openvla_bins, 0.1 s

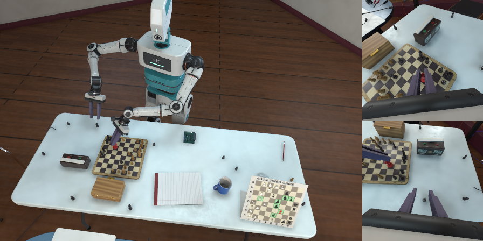R -608 -25 1675, -14 93 35, -98 -19 11, 41. L -459 150 1596, -49 79 37, -62 -62 48, 13. Base. Camera 2173, 4 -63 -77

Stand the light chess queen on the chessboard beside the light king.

123 133 141 128 128 129 82 128 130 131 128 128 128 0 128 128 128
